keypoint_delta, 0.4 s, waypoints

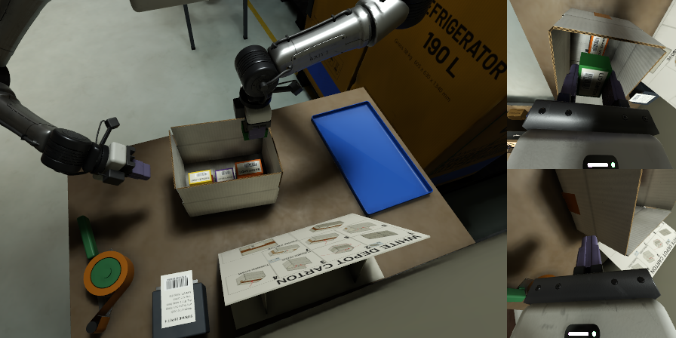R -261 622 338, 66 74 13, 73 -67 15, 0. L 14 556 435, 0 100 0, 21 0 -98, 39. Base. Camera 808, 2 87 49, 100 -2 0

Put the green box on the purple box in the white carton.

R500500500 L417505463495499511502500486 B500500500
